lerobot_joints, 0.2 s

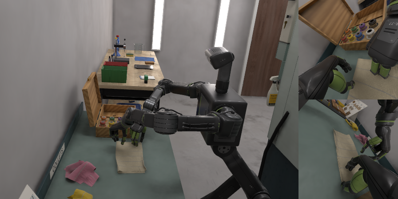R joints 77 51 -93 120 -118 44 -159, 425 -86 17, 5 6 -100, 57 82 7, 43, tips 15 18 124, 24 76 125, 6 76 126, -10 41 66, -21 39 60. L joints 100 22 -110 92 -103 40 -145, 533 -15 62, 1 0 -100, -71 70 -1, 32, tips 15 -23 124, 24 -70 126, 7 -70 125, -10 -40 66, -21 -40 60. Torso joints 398. Base. Camera 484 1286 792, -7 -93 -35, -100 5 7
{"right_j1.pos": 76.6, "right_j2.pos": 51.5, "right_j3.pos": -92.6, "right_j4.pos": 119.7, "right_j5.pos": -117.7, "right_j6.pos": 43.6, "right_j7.pos": -159.4, "right_grip.pos": 45, "right_thumb_x.pos": 15.1, "right_thumb_y.pos": 17.9, "right_thumb_z.pos": 124.2, "right_index_x.pos": 23.7, "right_index_y.pos": 75.7, "right_index_z.pos": 125.3, "right_middle_x.pos": 6.3, "right_middle_y.pos": 76.0, "right_middle_z.pos": 125.7, "right_ring_x.pos": -9.7, "right_ring_y.pos": 40.6, "right_ring_z.pos": 65.6, "right_little_x.pos": -21.4, "right_little_y.pos": 39.2, "right_little_z.pos": 59.8, "left_j1.pos": 99.6, "left_j2.pos": 22.1, "left_j3.pos": -110.4, "left_j4.pos": 91.9, "left_j5.pos": -102.8, "left_j6.pos": 40.0, "left_j7.pos": -145.2, "left_grip.pos": 33, "left_thumb_x.pos": 14.6, "left_thumb_y.pos": -23.0, "left_thumb_z.pos": 124.4, "left_index_x.pos": 23.7, "left_index_y.pos": -69.9, "left_index_z.pos": 125.6, "left_middle_x.pos": 6.6, "left_middle_y.pos": -70.2, "left_middle_z.pos": 125.1, "left_ring_x.pos": -9.8, "left_ring_y.pos": -40.2, "left_ring_z.pos": 65.9, "left_little_x.pos": -21.5, "left_little_y.pos": -39.6, "left_little_z.pos": 59.8, "t1.pos": 397.6, "forward.pos": 0.0, "left.pos": 0.0, "turn_left.pos": 0.0}

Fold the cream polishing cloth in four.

{"right_j1.pos": 76.0, "right_j2.pos": 51.1, "right_j3.pos": -92.7, "right_j4.pos": 119.2, "right_j5.pos": -118.5, "right_j6.pos": 43.0, "right_j7.pos": -159.2, "right_grip.pos": 34, "right_thumb_x.pos": 15.0, "right_thumb_y.pos": 23.1, "right_thumb_z.pos": 124.2, "right_index_x.pos": 23.6, "right_index_y.pos": 70.8, "right_index_z.pos": 125.4, "right_middle_x.pos": 6.3, "right_middle_y.pos": 70.0, "right_middle_z.pos": 125.7, "right_ring_x.pos": -9.7, "right_ring_y.pos": 40.6, "right_ring_z.pos": 65.7, "right_little_x.pos": -21.2, "right_little_y.pos": 38.9, "right_little_z.pos": 59.4, "left_j1.pos": 99.6, "left_j2.pos": 22.1, "left_j3.pos": -110.4, "left_j4.pos": 91.8, "left_j5.pos": -102.7, "left_j6.pos": 40.0, "left_j7.pos": -145.3, "left_grip.pos": 33, "left_thumb_x.pos": 14.8, "left_thumb_y.pos": -22.9, "left_thumb_z.pos": 124.4, "left_index_x.pos": 23.6, "left_index_y.pos": -69.9, "left_index_z.pos": 125.6, "left_middle_x.pos": 6.5, "left_middle_y.pos": -70.3, "left_middle_z.pos": 125.1, "left_ring_x.pos": -9.9, "left_ring_y.pos": -40.2, "left_ring_z.pos": 65.8, "left_little_x.pos": -21.3, "left_little_y.pos": -39.1, "left_little_z.pos": 59.4, "t1.pos": 397.4, "forward.pos": 0.0, "left.pos": 0.0, "turn_left.pos": 0.0}
